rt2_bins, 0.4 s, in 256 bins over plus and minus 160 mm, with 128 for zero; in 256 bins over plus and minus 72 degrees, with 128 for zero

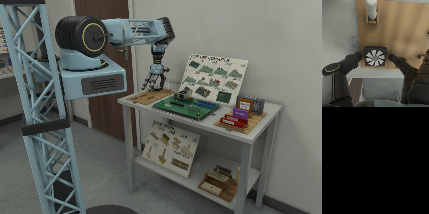R 626 675 26, -3 -1 -100, -89 -46 3, 72, tips 0 -48 176, 30 125 157, 0 47 178, -30 124 157. Base. Camera -48 -911 570, 37 85 -38, 91 -41 -2

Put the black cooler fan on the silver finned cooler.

0 127 129 128 128 128 128 152 128 132 128 128 128 128 128 124 128 128 128 128 128 128 128
